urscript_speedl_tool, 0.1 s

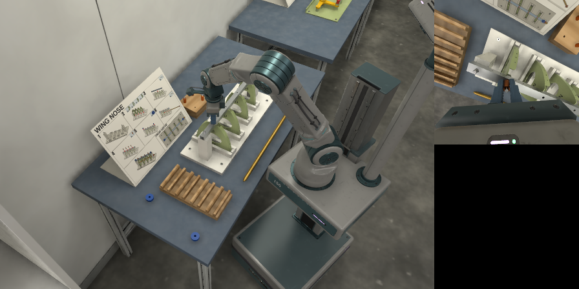R -15 1069 985, 0 100 0, 1 0 100, 13. Base. Camera 1255, 0 78 62, 100 0 0

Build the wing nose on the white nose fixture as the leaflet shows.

speedl(in_tool([0.000, 0.000, 0.000, 0.00, 0.00, 0.00]), a=5)
rq_move(254)
set_base([0.000, 0.000, 0.00])
